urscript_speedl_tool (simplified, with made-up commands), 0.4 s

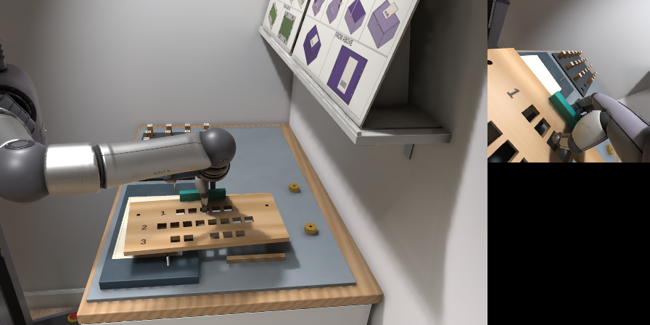R -74 468 701, -1 100 0, -21 0 98, 31, tips 13 17 104, 17 60 105, 3 60 105, -11 60 102. Base. Camera 552, 1 47 88, 100 -3 0

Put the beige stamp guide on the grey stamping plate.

speedl(in_tool([0.026, 0.001, -0.001, 0.01, 0.02, 0.95]), a=5)
rq_move(204)
set_thumb([-0.003, 0.000, 0.000])
set_index([0.002, 0.002, 0.000])
set_middle([0.000, 0.000, 0.000])
set_ring([0.000, 0.000, 0.000])
set_base([0.000, 0.000, 0.000])
